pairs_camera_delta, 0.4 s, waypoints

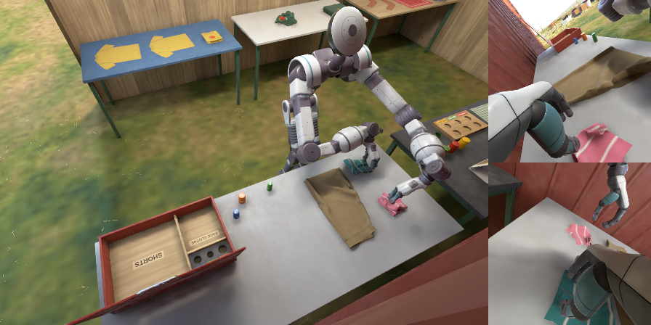R 828 8 1705, -1 62 78, 17 77 -61, 48, tips 21 24 153, 29 92 154, 6 92 154. L 862 198 1436, 0 62 79, 92 -31 24, 45, tips 21 -25 153, 30 -91 154, 6 -90 154. Base. Camera 1369, 0 -62 -78

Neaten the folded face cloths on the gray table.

R: position x=+0 y=+5 z=+6 rotation rx=+0.1 ry=+0.3 rz=+0.1 thumb thumb_x=+0 thumb_y=+0 thumb_z=+0 index index_x=+0 index_y=+0 index_z=+0 middle middle_x=+0 middle_y=+0 middle_z=+0 | L: position x=+0 y=+0 z=+0 grip=+1 thumb thumb_x=+0 thumb_y=+1 thumb_z=+0 index index_x=+0 index_y=+0 index_z=+0 middle middle_x=+0 middle_y=+0 middle_z=+0 | base forward=+0 left=+0 turn_left=+0.0
